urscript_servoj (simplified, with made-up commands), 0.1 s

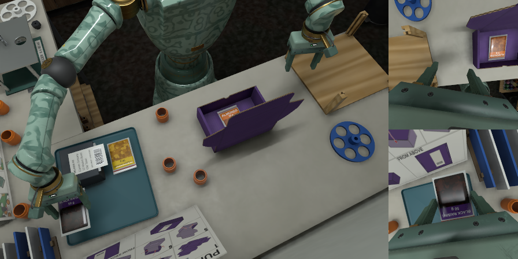R joints 85 60 -50 50 99 -96 21, 620 -612 121, 40 -5 -92, -12 -99 0, 79. L joints 134 40 -107 105 137 -102 71, 519 186 211, 14 1 -99, -36 -93 -6, 70. Torso joints 233. Camera 851 -346 907, -36 18 -92, 42 91 1
right: servoj([1.4908, 1.0495, -0.8675, 0.8807, 1.7340, -1.6693, 0.3620])
right: rq_move(71)
left: servoj([2.3327, 0.7046, -1.8678, 1.8242, 2.3997, -1.7726, 1.2386])
left: rq_move(93)
set_torso([0.233])

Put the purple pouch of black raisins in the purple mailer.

right: servoj([1.4212, 1.1382, -0.8919, 1.1499, 1.7768, -1.6734, 0.5507])
right: rq_move(77)
left: servoj([2.3333, 0.7063, -1.8679, 1.8263, 2.3990, -1.7725, 1.2391])
